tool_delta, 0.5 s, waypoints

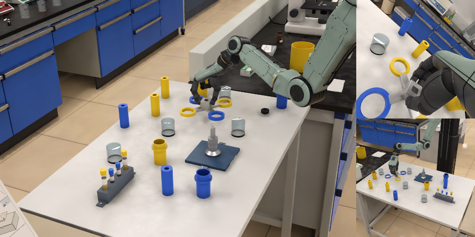R 84 840 1767, 0 100 0, -94 0 33, 32, tips 20 30 148, 30 81 150, 8 81 150, -13 49 71. Base. Camera 1755, -1 46 89, 100 3 0

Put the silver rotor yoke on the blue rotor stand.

R591465439500501504485t502528491i499486496m500486495r499502496 B500500500
